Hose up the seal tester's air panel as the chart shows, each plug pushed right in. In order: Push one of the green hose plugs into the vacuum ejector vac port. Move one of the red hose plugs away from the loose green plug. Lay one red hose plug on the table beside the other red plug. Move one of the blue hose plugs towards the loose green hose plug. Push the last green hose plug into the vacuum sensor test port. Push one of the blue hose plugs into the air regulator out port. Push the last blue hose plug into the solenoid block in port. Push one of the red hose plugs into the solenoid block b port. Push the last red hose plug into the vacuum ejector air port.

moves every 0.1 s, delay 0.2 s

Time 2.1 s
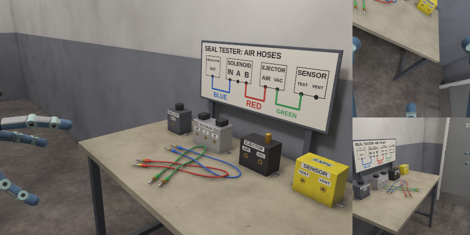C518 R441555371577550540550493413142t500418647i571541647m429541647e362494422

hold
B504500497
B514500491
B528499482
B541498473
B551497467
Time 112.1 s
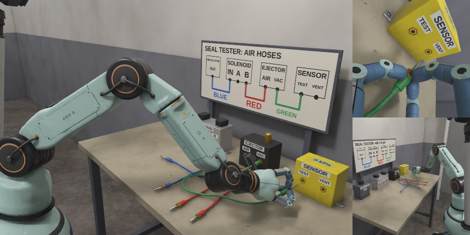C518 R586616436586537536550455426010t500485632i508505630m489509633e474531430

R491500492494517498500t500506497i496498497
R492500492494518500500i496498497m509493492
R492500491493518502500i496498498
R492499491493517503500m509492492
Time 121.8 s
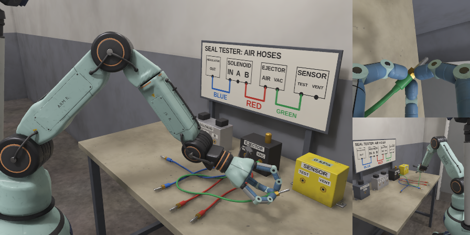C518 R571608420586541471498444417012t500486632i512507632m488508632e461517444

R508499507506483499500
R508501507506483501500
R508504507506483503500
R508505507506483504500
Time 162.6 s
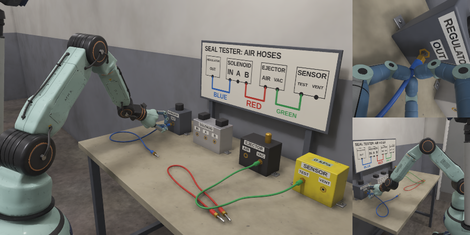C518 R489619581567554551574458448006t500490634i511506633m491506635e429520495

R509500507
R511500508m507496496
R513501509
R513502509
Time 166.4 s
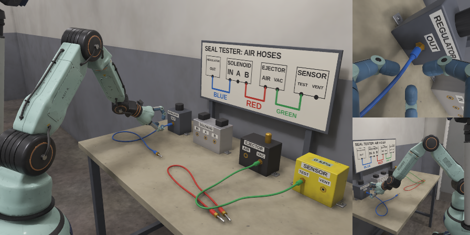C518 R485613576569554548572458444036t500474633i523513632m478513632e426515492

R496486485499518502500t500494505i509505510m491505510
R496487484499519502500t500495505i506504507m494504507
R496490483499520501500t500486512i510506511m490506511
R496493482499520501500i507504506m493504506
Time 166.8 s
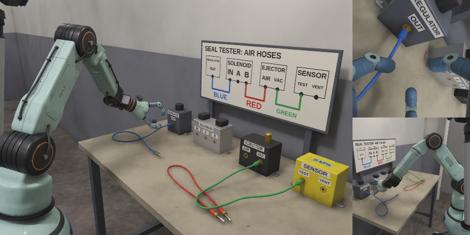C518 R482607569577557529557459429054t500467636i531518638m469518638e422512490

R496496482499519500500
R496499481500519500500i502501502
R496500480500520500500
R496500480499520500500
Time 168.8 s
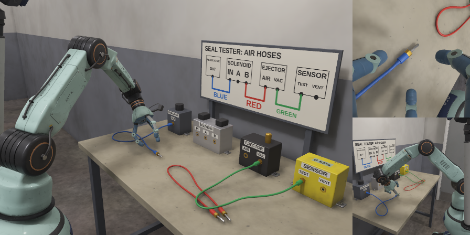C518 R476616532538574445450466420076t500454647i540523647m461523646e428522498

hold
R500500500
Rt500505496i495497495m507496493
R502502498501500500500t500510492i490494488m512493486
R504504496502500501500t500512488i489493487m511494488
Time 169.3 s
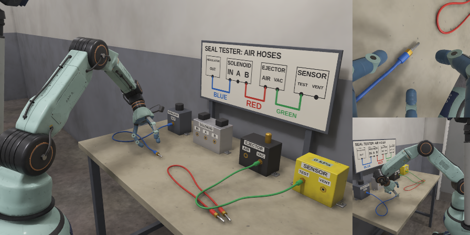C518 R476617532536574444448466421076t500454647i540523647m461523646e429523499

R506508493503500502500t500513490i490494491m509495493
R508511490505499503500i490494496m509495498
R509512489505499503500i491495498m505497499
R509513489505500503500t500503499i495497499m505497499
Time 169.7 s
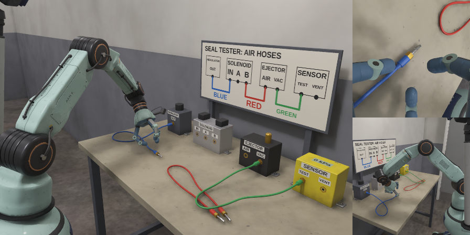C518 R478619530535577447449468420044t500470634i526515634m475515633e430522497

R507513491504500502500t500504500i496498500m504498500
R505513494t500506500
R503512496501500501500t500503499i499500499m500500499
R502510497t500504498i496498497m503498497
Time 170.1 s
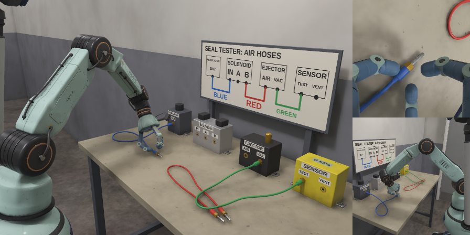C518 R481625526533581452451471418030t500475633i519511633m481511633e433521494

R501508498t500500499i499499499m501499499
R500505499t500501499i496498499m504498499
R500504499t500502499i495497498m506497498
Rt500503499i494496497m507496497
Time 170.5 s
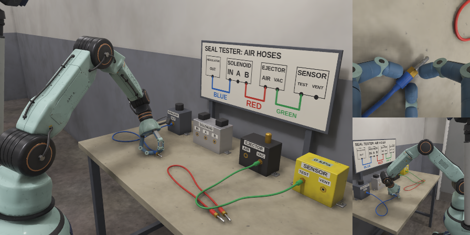C518 R482629525532582453451472418024t500479631i517510631m483510631e434522495

Rt500502500i497498499m503498499
Rt500503500i497498499m503498499
Rt500503500i497498499m503498499
hold
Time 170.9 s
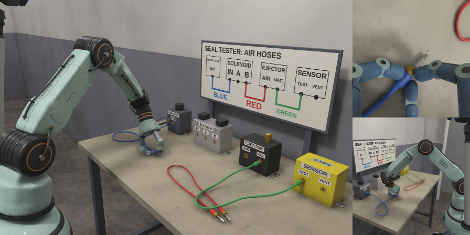C518 R482629525532582453451472417014t500481630i512507629m489507629e434522494

Rt500504500i497499500m504497499
R500501499t500505499m504496498
R500499499
R500495500
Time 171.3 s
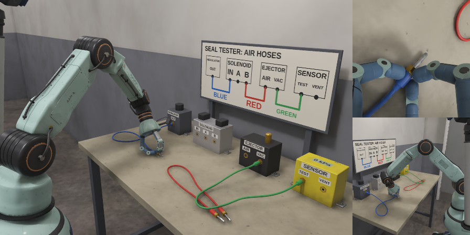C518 R482629525532582453451472418012t500482631i510505628m489507630e434522494

R500489500t500503498i500500501m503496497
R499485500i501501501m501496498
R499483500
R500486500
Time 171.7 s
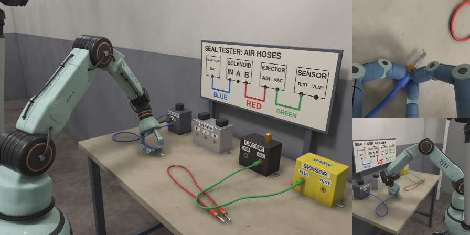C518 R482627525532582453451472418010t500483632i509505629m490508631e434521494

R501490500i501500501
R501494500
R500498500
hold
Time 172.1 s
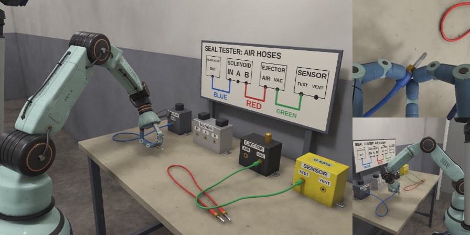C518 R482621525532582453451472418011t500483632i509506629m490508631e432518491

hold
R500497500500497500500i499500500m502495497
R500493500500493499500m503494497
R500489501499489498500t500505497i498499500m504494496
R502486501498486497500
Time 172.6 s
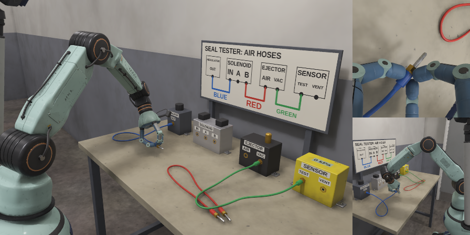C518 R482620525533582453452471417011t500483632i510506630m490508631e432517491

R504488502497484496500t500506497
R506491503497483495500
R508494504497483493500
R509494504496483492500
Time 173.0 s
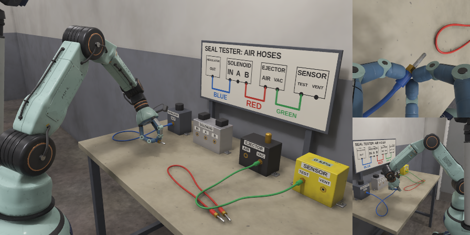C518 R483615525543580458466471410011t500483632i509505630m489507631e428513488

R508495504496483493500i499500501m504493497
R508495504497484493500
R509495504497484492500
R509495504497483493500
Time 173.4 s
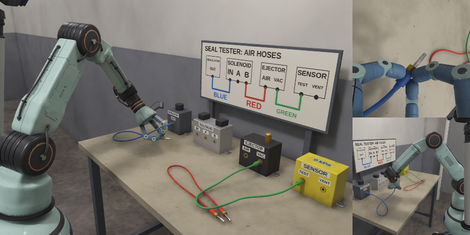C518 R488612527563571468489468406011t500483632i508505630m489507631e426511486

R509496504497483493500
R509496503497483494500
R510498504497483496500
R510500504498483499500
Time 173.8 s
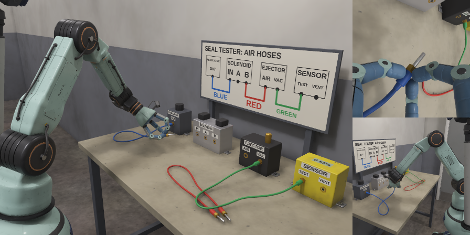C518 R492609530576562483509463407011t500483632i508505631m489507632e425508483

R510503503499483502500i501500500m504493495
R511504503499482504500
R511505503499482505500t500507496i499500500m506492494
R511504504500482506500t500508495i498499499m506492493
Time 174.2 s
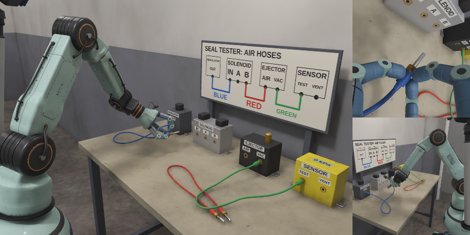C518 R497609532580560501532460414011t500483632i508505631m489507632e425506479

R512505504500482506500i497499499m507491493
R512505504500482505500
R512505504499483505500i498499499
R512505505499484505500
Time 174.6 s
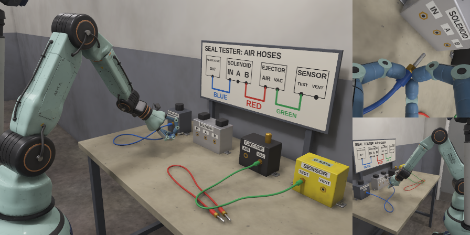C518 R501611534573566519554462425010t500483632i508505631m489507631e428504473

R514505508500487504500
R517507510500491503500
R519508513500495501500t500507495i501501501m505492494
R518508514i502501502m504492495
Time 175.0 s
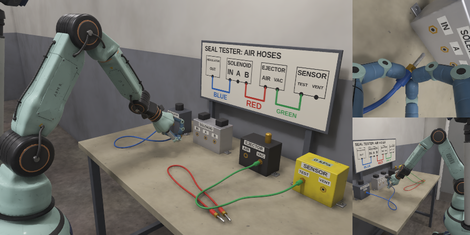C518 R507614537560571536575466443010t500483632i508505630m490507631e432505471

R514506511m505492495
R510503507t500506496
Rm504493496
R501500501
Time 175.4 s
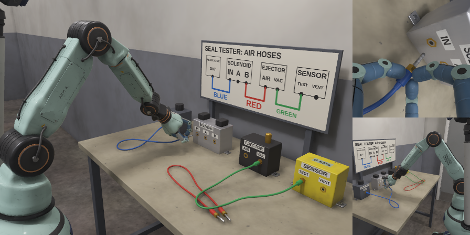C518 R514618543558572538577467446011t500483632i509506631m490507631e437510475

hold
hold
R501500501
R502500502
